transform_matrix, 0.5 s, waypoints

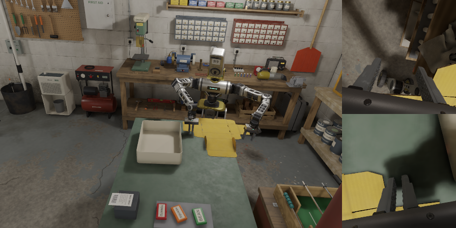R 611 -119 875, 38 8 -92, 20 -98 0, 12. L 516 335 851, 3 -13 -99, 21 -97 14, 62. Base. Camera 2134 28 1926, -85 -18 -50, -23 97 5
right matrix: 0.904 0.204 0.375 0.611 0.188 -0.979 0.081 -0.119 0.384 -0.002 -0.923 0.875; gripper: 0.012
left matrix: 0.978 0.208 0.031 0.516 0.211 -0.968 -0.134 0.335 0.002 0.137 -0.991 0.851; gripper: 0.062
base: 0.000 0.000 0.000

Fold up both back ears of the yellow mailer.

right matrix: 0.908 0.201 0.367 0.602 0.187 -0.980 0.075 -0.107 0.374 0.001 -0.927 0.873
left matrix: 0.978 0.209 0.032 0.517 0.211 -0.968 -0.133 0.315 0.003 0.137 -0.991 0.860
